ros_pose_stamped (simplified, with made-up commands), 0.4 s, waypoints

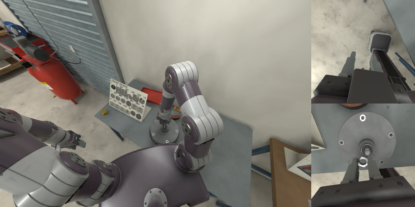R 325 -158 214, 2 0 -100, -65 -76 -1, 26. L 265 361 318, 1 0 -100, -6 -100 0, 40. Base. Camera 12 -18 928, 57 -15 -81, -25 -97 0
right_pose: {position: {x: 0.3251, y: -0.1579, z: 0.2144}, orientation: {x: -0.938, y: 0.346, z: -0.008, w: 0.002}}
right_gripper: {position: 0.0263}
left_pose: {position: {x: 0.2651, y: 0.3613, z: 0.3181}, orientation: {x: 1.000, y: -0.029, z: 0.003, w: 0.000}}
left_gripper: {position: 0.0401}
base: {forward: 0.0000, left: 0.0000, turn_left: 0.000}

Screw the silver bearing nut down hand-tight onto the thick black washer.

right_pose: {position: {x: 0.3126, y: -0.1711, z: 0.2151}, orientation: {x: -0.953, y: 0.301, z: -0.010, w: -0.003}}
right_gripper: {position: 0.0109}
left_pose: {position: {x: 0.2651, y: 0.3614, z: 0.3181}, orientation: {x: 1.000, y: -0.029, z: 0.003, w: 0.000}}
base: {forward: 0.0001, left: 0.0000, turn_left: 0.000}
